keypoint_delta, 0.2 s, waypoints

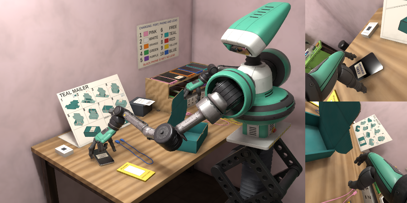R 202 791 1922, -12 99 7, -97 -10 -21, 63, tips 15 8 124, 24 85 125, 7 86 125, -10 40 66, -22 39 59. L -259 893 1540, 0 100 -1, 89 1 45, 96, tips 15 12 123, 24 -105 124, 7 -106 126, -10 -40 66, -21 -39 59. Base. Camera 921, -1 38 93, 100 2 0

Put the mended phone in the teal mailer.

R500500500496499499504500501t500500500i500500500m500500500r500500500l500500500 L502514500500500499499500502t500500500i500500500m500500500r500500500l500500500 B500500500
